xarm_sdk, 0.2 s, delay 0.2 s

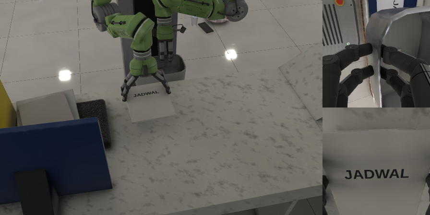R 411 -94 831, 16 1 -99, -3 100 0, 126, tips 18 -80 143, 18 81 142, -18 81 142, -18 -80 142. L 161 33 769, 35 -3 -94, 93 -7 35, 0, tips 18 4 145, 18 -11 144, -18 -9 145, -18 4 145. Camera 1248 -201 1663, -67 13 -73, 19 98 0
right.set_servo_cartesian([411.3, -93.7, 831.4, 179.8, 9.5, -178.2])
right.set_gripper_position(850)
right.move_thumb(18.4, -79.8, 142.6)
right.move_index(18.4, 80.7, 142.0)
right.move_middle(-18.4, 80.8, 142.1)
right.move_ring(-18.4, -79.9, 142.5)
left.set_servo_cartesian([160.6, 32.9, 768.6, 159.3, 0.0, 85.8])
left.set_gripper_position(0)
left.move_thumb(18.4, 3.5, 145.3)
left.move_index(18.4, -11.2, 144.5)
left.move_middle(-18.4, -8.5, 145.1)
left.move_ring(-18.4, 4.5, 145.1)

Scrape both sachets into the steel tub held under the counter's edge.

right.set_servo_cartesian([463.2, -171.4, 867.5, 179.7, 1.1, -174.9])
right.move_thumb(18.4, -61.4, 148.4)
right.move_index(18.4, 53.7, 150.0)
right.move_middle(-18.4, 57.4, 149.4)
right.move_ring(-18.4, -56.9, 149.5)
left.set_servo_cartesian([178.1, 32.8, 839.9, 158.4, 0.2, 85.8])
left.move_thumb(19.5, -22.6, 128.2)
left.move_index(17.4, 29.4, 114.5)
left.move_middle(-19.4, 34.4, 109.1)
left.move_ring(-19.4, -35.6, 111.1)
